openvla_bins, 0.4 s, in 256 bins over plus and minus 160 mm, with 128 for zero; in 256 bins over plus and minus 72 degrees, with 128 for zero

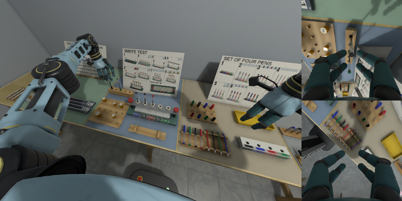R 356 63 350, 0 64 77, 82 -44 36, 30, tips 19 -23 131, 19 23 131, -19 24 131, -19 -23 131. L -277 -160 682, 26 65 71, 18 -76 63, 23, tips 19 19 131, 19 -19 131, -19 -19 131, -19 19 131. Base. Head 15 50. Camera 567, 0 -64 -77

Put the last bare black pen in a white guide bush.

128 128 128 128 128 128 69 128 128 128 128 128 128 128 128 128 128 128 128 128 128 128 128 128 128 26 128 123 128 128 132 128 128 132 128 128 124 128 128 128 128 128 128
